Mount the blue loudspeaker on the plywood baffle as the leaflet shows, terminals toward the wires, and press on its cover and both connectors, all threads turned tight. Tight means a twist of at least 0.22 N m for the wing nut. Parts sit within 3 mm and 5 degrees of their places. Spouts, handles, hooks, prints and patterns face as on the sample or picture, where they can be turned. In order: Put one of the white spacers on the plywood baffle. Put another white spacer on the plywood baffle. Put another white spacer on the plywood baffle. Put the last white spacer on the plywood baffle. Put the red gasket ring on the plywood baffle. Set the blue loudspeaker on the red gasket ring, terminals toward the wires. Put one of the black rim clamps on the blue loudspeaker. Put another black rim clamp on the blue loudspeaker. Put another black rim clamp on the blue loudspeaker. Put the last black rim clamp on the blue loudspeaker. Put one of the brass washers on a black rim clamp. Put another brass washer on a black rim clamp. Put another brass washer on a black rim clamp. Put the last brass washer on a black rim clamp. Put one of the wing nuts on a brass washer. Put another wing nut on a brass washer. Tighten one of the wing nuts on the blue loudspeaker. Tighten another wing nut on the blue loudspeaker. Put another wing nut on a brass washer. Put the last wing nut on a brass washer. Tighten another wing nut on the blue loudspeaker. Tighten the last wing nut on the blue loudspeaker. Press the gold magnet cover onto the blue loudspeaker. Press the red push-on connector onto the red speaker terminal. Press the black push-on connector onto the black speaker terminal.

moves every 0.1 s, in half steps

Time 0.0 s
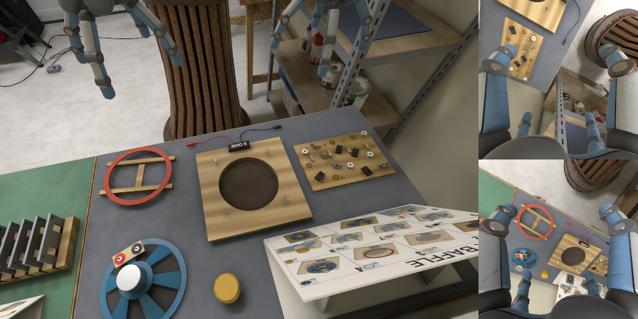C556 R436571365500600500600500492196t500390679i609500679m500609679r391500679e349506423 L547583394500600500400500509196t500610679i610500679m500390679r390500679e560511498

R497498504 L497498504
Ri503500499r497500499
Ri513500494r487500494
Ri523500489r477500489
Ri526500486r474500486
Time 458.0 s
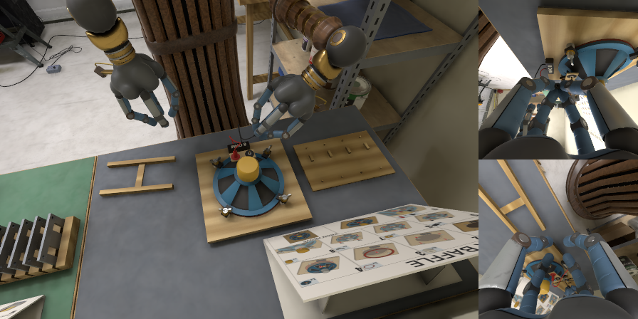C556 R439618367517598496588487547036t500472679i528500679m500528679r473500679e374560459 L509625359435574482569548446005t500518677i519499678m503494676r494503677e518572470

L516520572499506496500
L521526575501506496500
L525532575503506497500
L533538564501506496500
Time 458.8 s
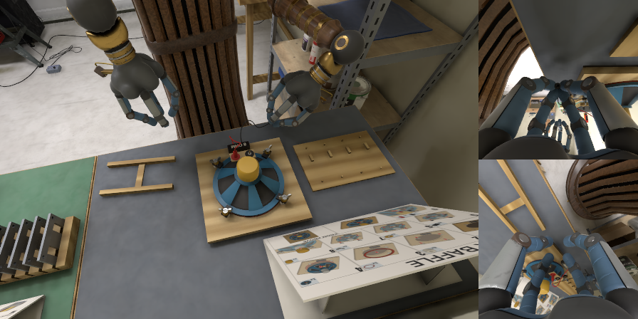C556 R439618367517598496588487547036t500472679i528500679m500528679r473500679e374560459 L522642384437577488567545442004t500518678i519499678m503494676r494503677e514571481

L519534512t500493496i488504493m497510494r511497493
L510524507t500492496r512496493
L503518503t500495498i493504497m497505498r507496496
L499510502
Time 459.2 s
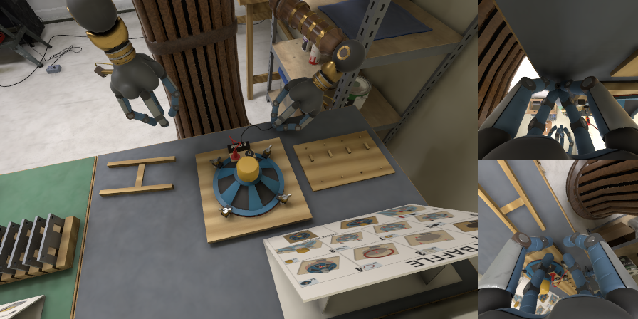C556 R439618367517598496588487547036t500472679i528500679m500528679r473500679e374560459 L525648386438577488567545441004t500518678i518499677m503494676r494504677e515571480

Lt500496498i495503497m498504498r506497497
Lt500499499i497501498m499502499r502499499
Lt500501500i499500499m500500499r499500500
Li500500499m500499499
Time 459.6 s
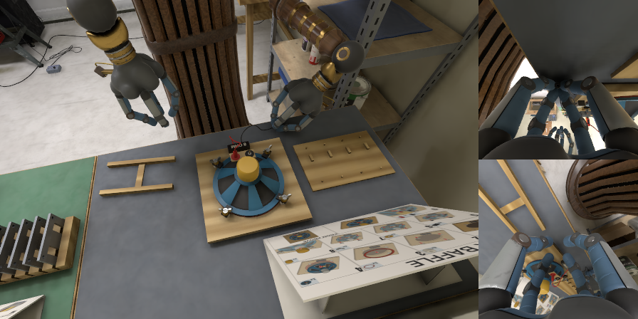C556 R439618367517598496588487547036t500472679i528500679m500528679r473500679e374560459 L525649386438578488567545441005t500518678i520499678m503494676r494504677e514571480

Lt500502500i501500500m500498500r498500500
Lt500503500i501501500m500498500r498500500
Lt500507500i505501499m499492500r492500500
Lt500510501i508501500m498486501r486498501
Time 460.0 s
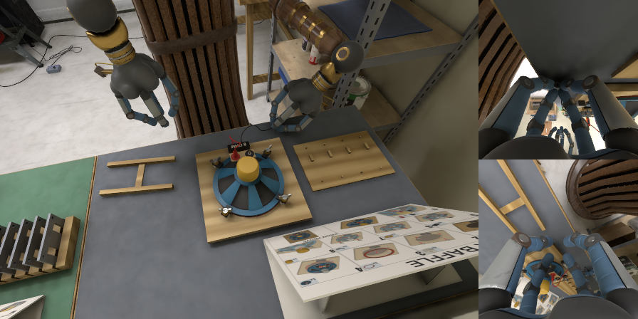C556 R439618367517598496588487547036t500472679i528500679m500528679r473500679e374560459 L525649386438578488567545441010t500520677i522499678m504490676r490504677e514571480

Lt500511502i510502501m497487502r486497501
Lt500511503i509502502m498490503r489497502
L502500501t500506503i505502502m498494502
L502500501t500501503i501501502m499497501
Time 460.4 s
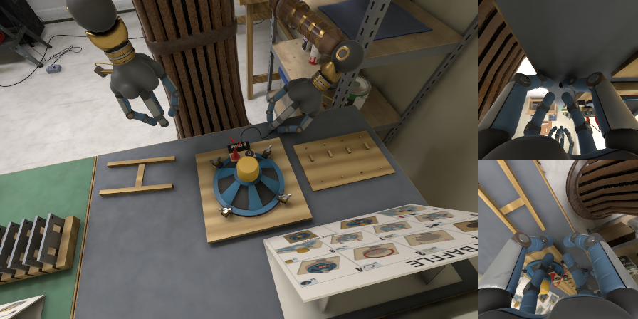C556 R439618367517598496588487547036t500472679i528500679m500528679r473500679e374560459 L525648386438578488567545441029t500525676i527499677m501477678r476501679e514571480

L502498501i500501502
Lt500500502i498501501
Lt500501500m500503499r503500499
Lt500496498i493501497m500509496r508500496
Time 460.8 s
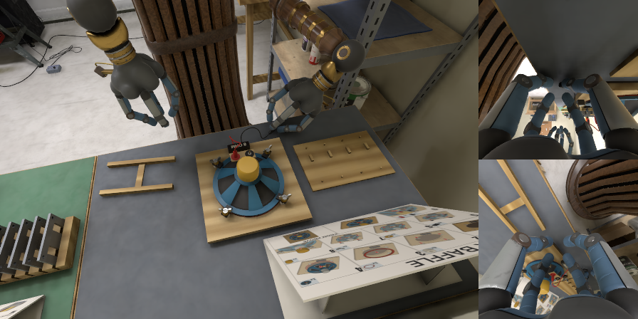C556 R439618367517598496588487547036t500472679i528500679m500528679r473500679e374560459 L525648386438578488567545441028t500523678i526500678m500476679r476500679e514571480

Lt500494497i490500495m500512494r512500494
L498498501501500498500t500504501i502500501m500495501r495500501
L498492501505496491500i506500503
L498488501513490485500
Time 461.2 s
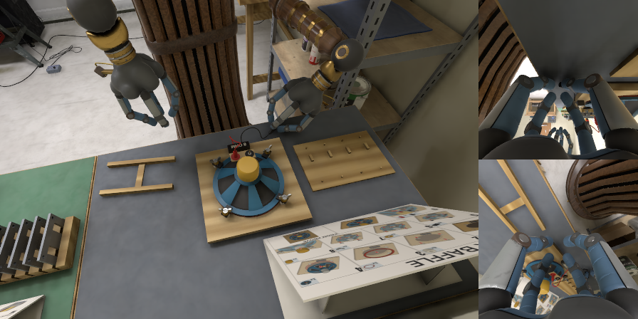C556 R439618367517598496588487547036t500472679i528500679m500528679r473500679e374560459 L525648386441580489569544443028t500525678i524500678m500478677r478500677e514571481

L494484498520484475500t500502501
L493484496526480464500
L493484496525476458500
L493486496524472455500e491500502
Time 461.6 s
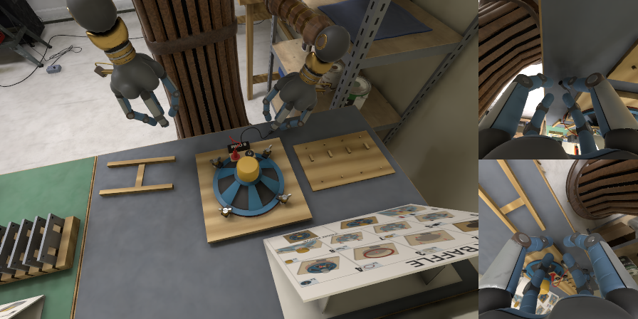C556 R439618367517598496588487547036t500472679i528500679m500528679r473500679e374560459 L525645385464593497587532462034t500527679i526500679m500474678r474500679e513571484

L494490494523470453500
L494494494521470452500
L493496496518472455500
L494498498515476458500
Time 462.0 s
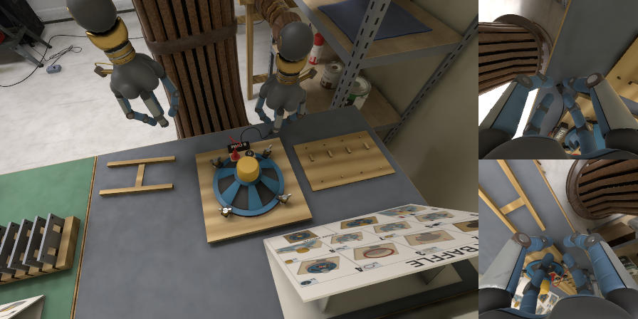C556 R439618367517598496588487547036t500472679i528500679m500528679r473500679e374560459 L524644384498600508599503487034t500527679i526500679m500474678r474500679e512571481

L496498499510482467500
L496498499504488478500
L498500501503494490500
hold
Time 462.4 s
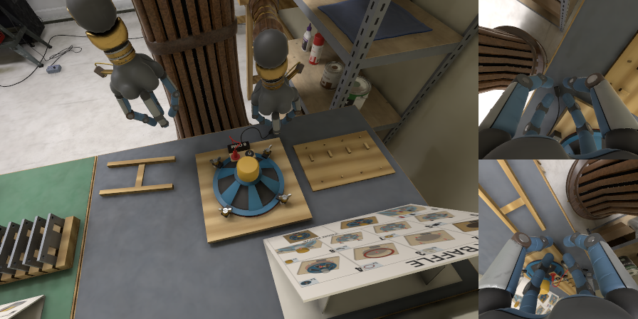C556 R439618367517598496588487547036t500472679i528500679m500528679r473500679e374560459 L524643384515598514599485497034t500527679i526500679m500474678r474500679e513572478

hold
hold
hold
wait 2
L492508500501496498500
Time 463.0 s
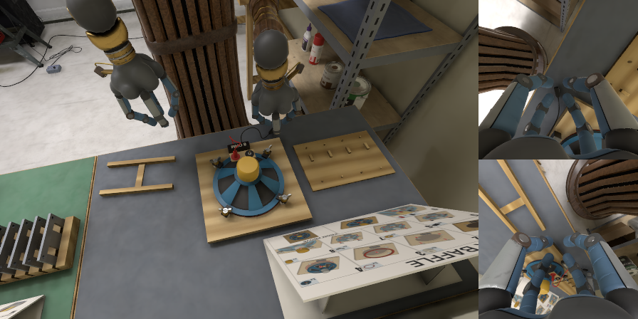C556 R439618367517598496588487547036t500472679i528500679m500528679r473500679e374560459 L524644384515598515599486497034t500527679i526500679m500474678r474500679e513572478

L485518500501494498500
L487520502501496498500
L492518506
L494512506
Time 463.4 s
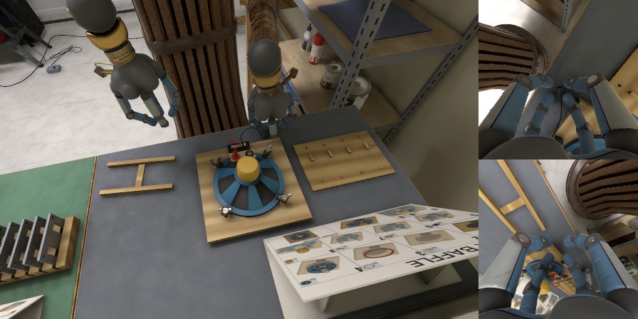C556 R439618367517598496588487547036t500472679i528500679m500528679r473500679e374560459 L522648384516597516599484500034t500527679i526500679m500474678r474500679e513572476

L496508507
L496506507
L498504506
L499504504r499499500
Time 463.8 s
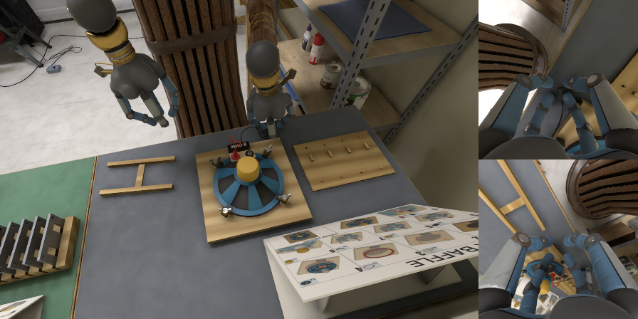C556 R439618367517598496588487547036t500472679i528500679m500528679r473500679e374560459 L521649385516598515599484500034t500527679i526500679m500474678r474502678e513572477

Lr499498500
hold
Lt500497500i497500500m500502500r501498501
Lt500492500i492500500m500507500r507498501
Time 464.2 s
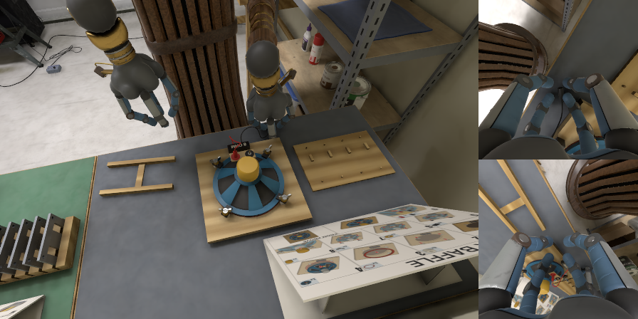C556 R439618367517598496588487547036t500472679i528500679m500528679r473500679e374560459 L521649385516598515599484500031t500525679i525500679m500474679r474502678e513572477

Lt500498500i498500499m500501500r500498500
Lt500496498i493500497m500507497r507498497
Lt500492496i488500494m500512494r512499494
Lt500489495i485500493m500515493r515499493
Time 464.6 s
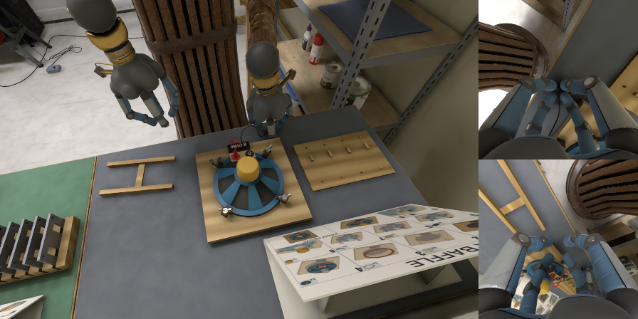C556 R439618367517598496588487547036t500472679i528500679m500528679r473500679e374560459 L521650385515598516599484500013t500517676i515500675m501484675r483501675e513572477

L501500502r511500495
Lt500498499i496500498m498506497r506498497
Lt500499499i496500498m498506497r506498497
Li495500498r507497497
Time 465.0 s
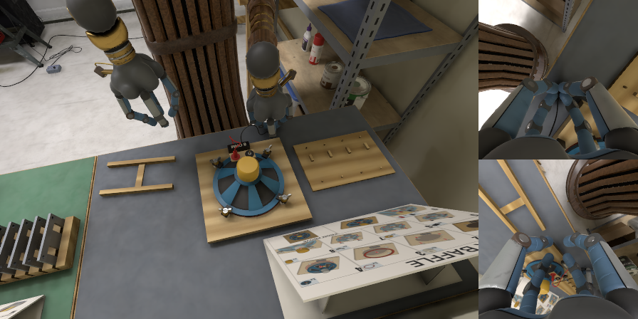C556 R439618367517598496588487547036t500472679i528500679m500528679r473500679e374560459 L521650385515598516599484500008t500513674i511500674m502486674r485503675e513572477

hold
hold
L499500502
hold
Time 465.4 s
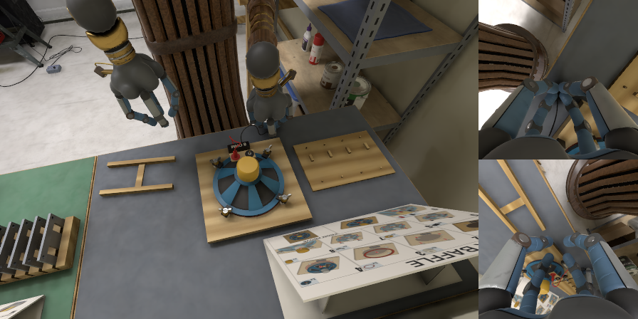C556 R439618367517598496588487547036t500472679i528500679m500528679r473500679e374560459 L521650385516598516599484500008t500514674i511500674m502486675r485502675e513572477

hold
hold
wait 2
L499502502
hold
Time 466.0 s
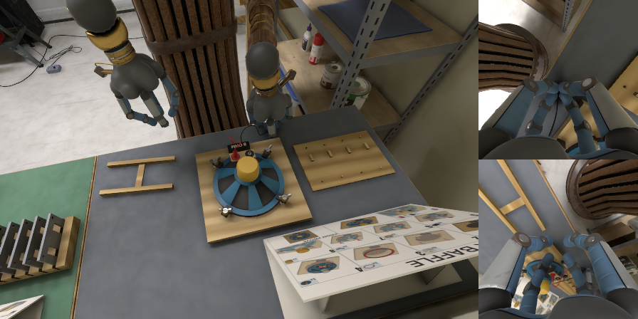C556 R439618367517598496588487547036t500472679i528500679m500528679r473500679e374560459 L521650385516598516599484500008t500514674i511501674m502486675r485502675e513572477

hold
L503500505503504497500
L505500506506510494500
L504500507512516487500
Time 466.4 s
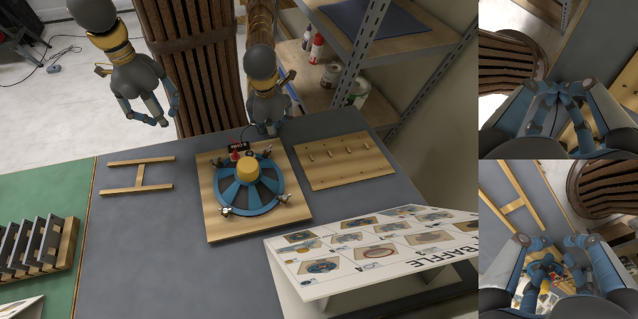C556 R439618367517598496588487547036t500472679i528500679m500528679r473500679e374560459 L522650385520596518598481494008t500514674i511501674m502486675r485502675e514572476

L504502507516522482500
L504502507517526478500
L504502507518528474500m498506497
L502502507513522477500
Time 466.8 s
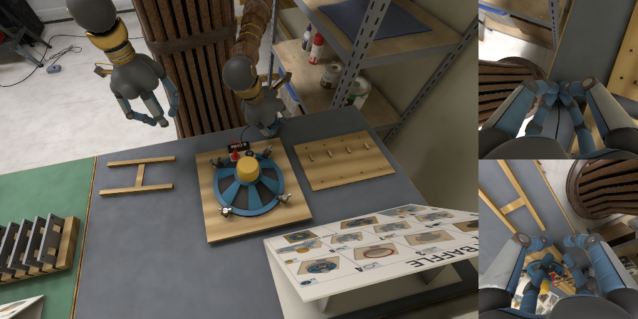C556 R439618367517598496588487547036t500472679i528500679m500528679r473500679e374560459 L523650387540588524590466472008t500514674i511501674m502486675r486503675e514572471

L501500504505510489500
hold
hold
L499500502504508493500t500502502i502499501m498500500r500497500
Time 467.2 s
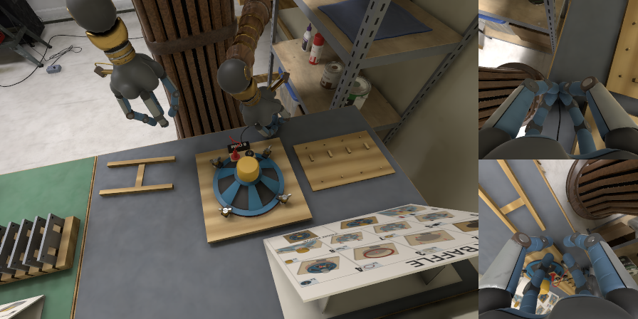C556 R439618367517598496588487547036t500472679i528500679m500528679r473500679e374560459 L523650387544586525588464469008t500514675i511501674m502486675r486503675e515572470

L499500502509516484500t500505503i506499503m498496502r495497502
L497502503511522476500
L497502503512524474500t500500501i501500501m498500501r499497501
L497502503509520478500t500495498i493500497m499507497r505497498
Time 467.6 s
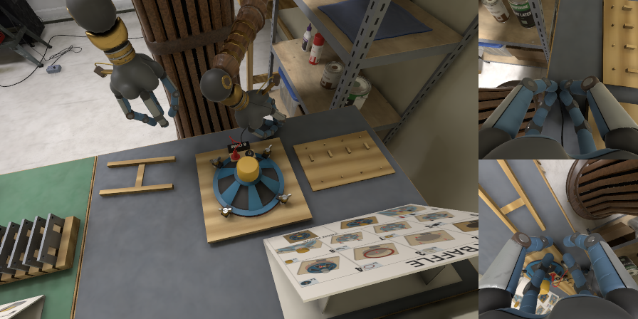C556 R439618367517598496588487547036t500472679i528500679m500528679r473500679e374560459 L523649387562575523574453452014t500517677i515500676m501484676r486503675e514572466

L497502503505516483500t500493496i490500494m499510495r508497496
Li492500495
L501500502501502498500t500498499i498500499m498506497r504497499
Lt500503502i505500503m498499501r497497502
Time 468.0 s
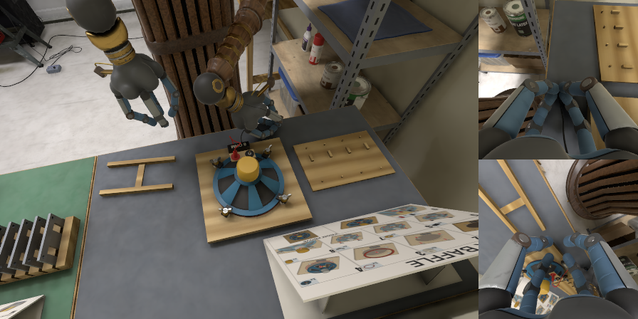C556 R439618367517598496588487547036t500472679i528500679m500528679r473500679e374560459 L523650387567571520569450447010t500514676i510500674m502485676r487503675e514572465

hold
hold
Lt500497499i497500499m498505498r502497499
Lt500493497i491500495m498510495r508497496
